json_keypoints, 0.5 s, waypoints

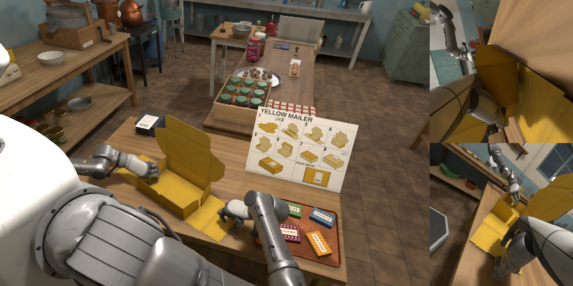R 521 -224 22, 1 14 -99, 9 99 14, 12, tips 16 31 122, 18 71 123, 7 47 80, -11 43 71. L 586 174 39, 84 -12 -52, 15 99 1, 0, tips 19 -43 122, 20 -57 123, 7 -48 67, -11 -46 60. Base. Camera -33 -444 885, 68 37 -63, 51 -86 5
{"right": {"points": [518.8, -240.8, 140.5, 519.0, -239.6, 19.4, 522.0, -208.2, 24.0], "thumb": [16.4, 30.8, 122.0], "index": [18.1, 71.1, 123.3], "middle": [6.9, 46.6, 80.2], "ring": [-10.6, 43.2, 71.2]}, "left": {"points": [484.2, 188.4, 102.0, 587.1, 184.2, 39.5, 584.2, 164.4, 39.2], "thumb": [18.5, -43.4, 122.0], "index": [19.9, -56.7, 123.3], "middle": [7.1, -48.4, 67.4], "ring": [-11.2, -46.4, 60.2]}, "base": [0.0, 0.0, 0.000]}

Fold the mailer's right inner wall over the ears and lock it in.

{"right": {"points": [521.6, -238.1, 125.6, 521.7, -237.2, 4.5, 524.7, -205.4, 9.0], "thumb": [16.8, 30.5, 122.1], "index": [18.1, 70.3, 123.2], "middle": [6.9, 46.7, 80.4], "ring": [-10.6, 43.1, 71.2]}, "left": {"points": [481.3, 190.7, 92.4, 586.4, 186.1, 33.8, 583.4, 166.4, 33.5], "thumb": [21.5, -68.1, 108.8], "index": [24.9, -33.8, 106.4], "middle": [7.1, -48.4, 67.3], "ring": [-11.2, -45.8, 60.3]}, "base": [0.1, 0.0, 0.000]}
